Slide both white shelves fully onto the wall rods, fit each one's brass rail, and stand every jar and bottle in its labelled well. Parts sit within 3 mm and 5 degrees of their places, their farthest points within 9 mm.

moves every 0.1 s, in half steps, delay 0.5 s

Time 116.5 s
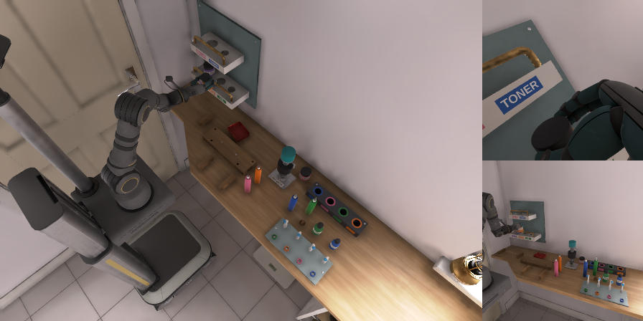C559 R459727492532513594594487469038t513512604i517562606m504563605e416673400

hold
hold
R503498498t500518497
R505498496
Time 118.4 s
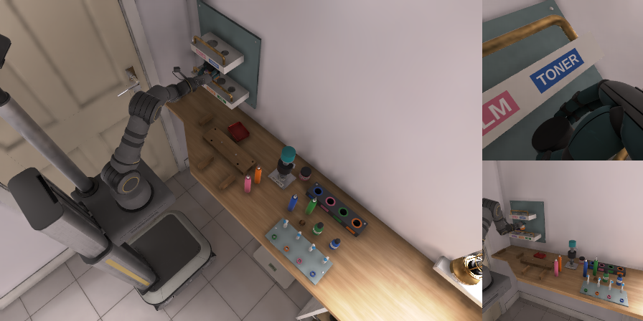C559 R467727509530510595595487472038t512512604i517562606m504563605e422681408

R504534502486498515500
R503528500
R502524499
R502522499
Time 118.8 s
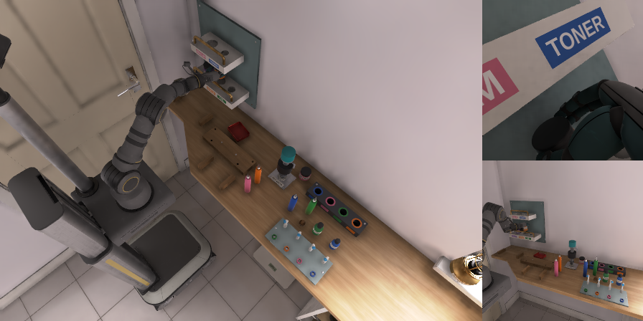C559 R474733515528523593596494473038t512512604i517562606m504563605e425687412

R500520497
R500514497
hold
hold
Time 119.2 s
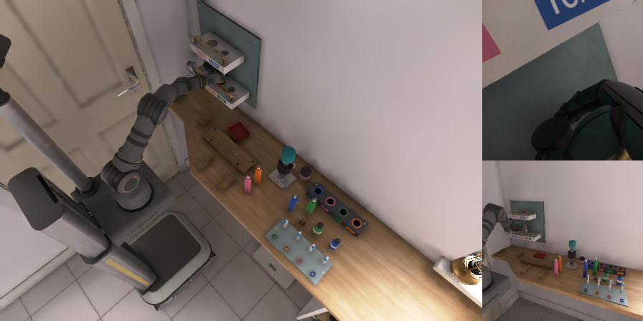C559 R474740516525533591596501473038t513512604i517562606m504563605e426688412

hold
R502500499t501509499i500494499m500497499
Rt499500500i500499500m500499500
Rt500499500i500501500m500501500
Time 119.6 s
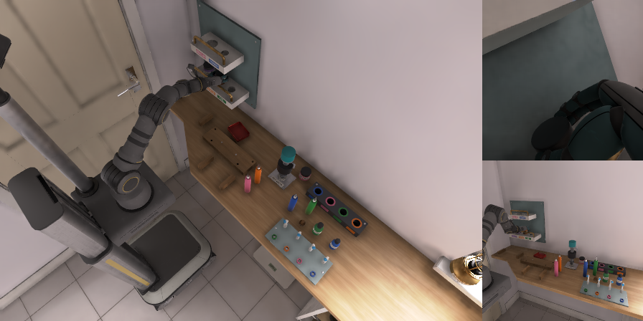C559 R474743516525533591596501473038t513512604i517562606m504563605e426690413

Rt500499500i500502500m500502500
Rt501499500i500503500m500503500
Rt500498500i500503500m500503500
Rt500493500i500510500m500508500
Rm500508500
R497492490t500497500
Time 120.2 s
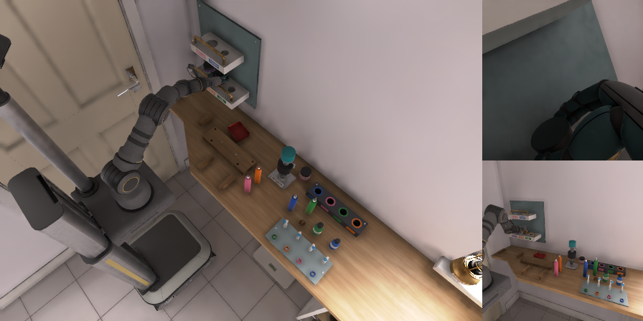C559 R474743516525533591596501473041t512510604i517562606m504564605e426690413

R487480472
R478470449
R469464431t500501500
R463468416
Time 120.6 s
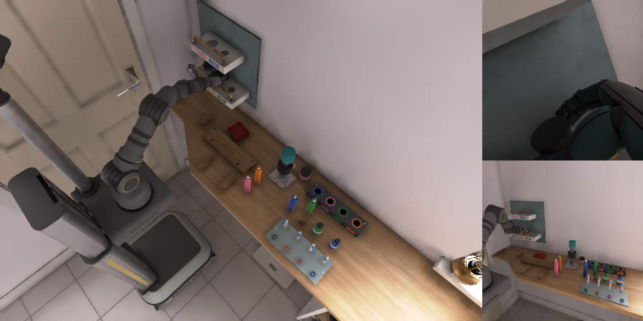C559 R474743516525533591596501473052t512505605i518570606m504570606e426690413

R454476400
R453488398
R459494411
R472498438
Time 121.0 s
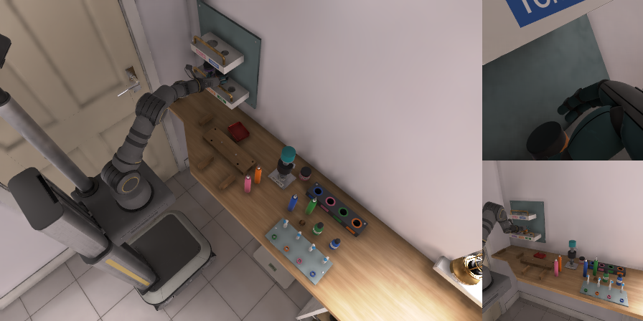C559 R472740511525533591596501474058t512504604i518574606m504574605e425686411

R485498466
hold
hold
hold
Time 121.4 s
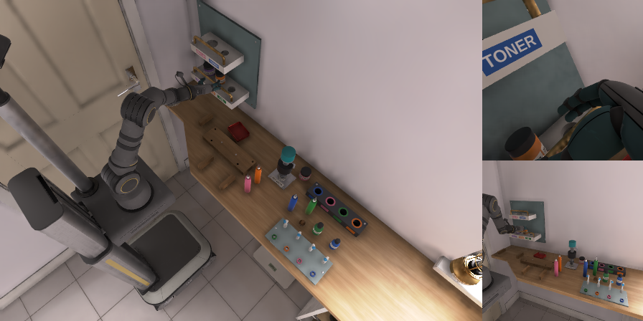C559 R464737495525533591596500474057t512504604i518574606m504574605e419675400

hold
hold
R500500500
hold
